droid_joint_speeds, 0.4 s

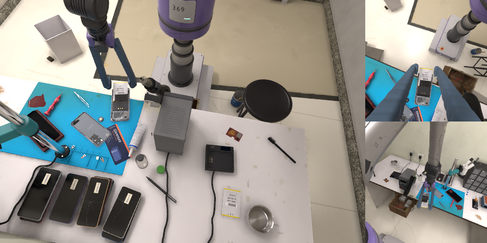R joints 21 46 125 -13 13 -24, 511 -205 25, -9 -2 -100, -28 96 0, 78. Torso joints 237. Camera 1032 126 815, -44 -3 -90, -17 98 5

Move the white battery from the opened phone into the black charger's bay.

[0.00, 0.00, -0.01, 0.00, 0.01, 0.00, 0.70, 0.000]
